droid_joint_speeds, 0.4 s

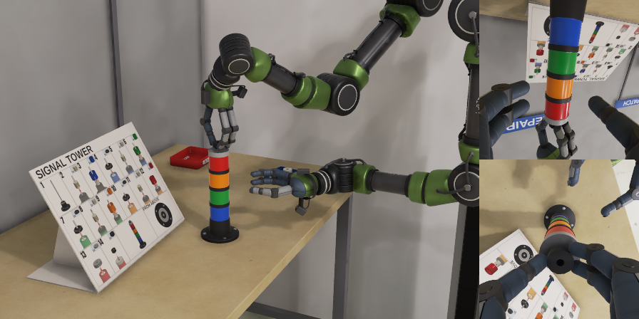R joints -31 45 75 -43 -109 -114, 642 39 255, 0 0 -100, -60 80 0, 24, tips 0 -22 145, 12 19 147, -12 19 147. L joints -42 -9 95 -91 -74 4, 548 51 142, 99 -14 0, 14 99 0, 65, tips 0 42 145, 12 -41 147, -12 -41 147. Torso joints 599. Base. Camera 714 1618 744, -7 -94 -32, -100 8 -1

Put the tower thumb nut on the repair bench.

[0.00, -0.01, 0.01, 0.01, 0.01, -0.03, 0.96, 0.000, 0.054, -0.026, 0.000, -0.038, -0.018, 0.000, -0.040, -0.018, 0.00, 0.00, 0.00, 0.00, 0.00, 0.00, 0.48, 0.000, 0.000, 0.000, 0.000, 0.000, 0.000, 0.000, 0.000, 0.000, 0.000, 0.000, 0.000, 0.000]
